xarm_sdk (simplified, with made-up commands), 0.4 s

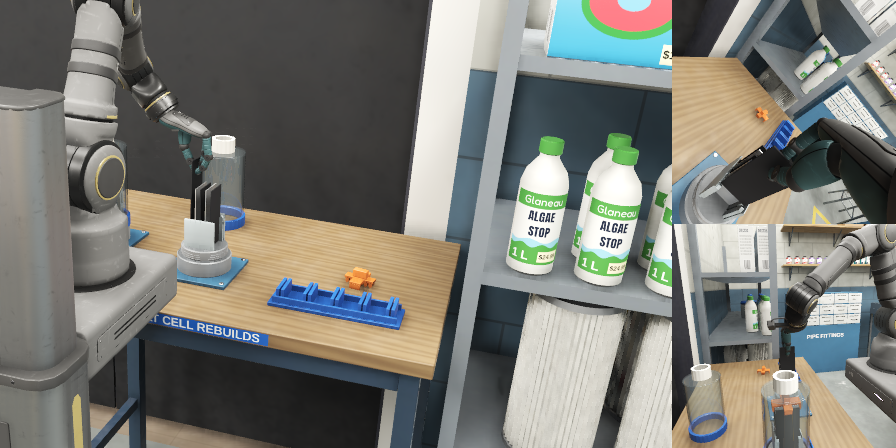R 416 -26 214, 0 -11 -99, 4 -99 11, 0, tips 13 34 104, 17 44 106, 3 44 105. Base. Camera -861 -577 657, 91 19 -37, 24 -97 8
arm.set_servo_cartesian([416.2, -26.0, 213.9, 173.8, 0.5, 2.1])
arm.set_gripper_position(0)
arm.move_thumb(13.2, 34.3, 104.4)
arm.move_index(17.3, 44.0, 105.9)
arm.move_middle(3.2, 44.2, 105.2)
base.move(0.0, 0.0, 0.0)

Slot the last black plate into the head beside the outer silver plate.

arm.set_servo_cartesian([415.5, -26.3, 188.9, 173.9, 0.6, 2.1])
arm.set_gripper_position(2)
arm.move_thumb(17.2, 63.3, 89.4)
arm.move_index(15.3, 24.0, 94.9)
arm.move_middle(4.2, 34.2, 99.2)
base.move(-0.1, 0.0, 0.0)
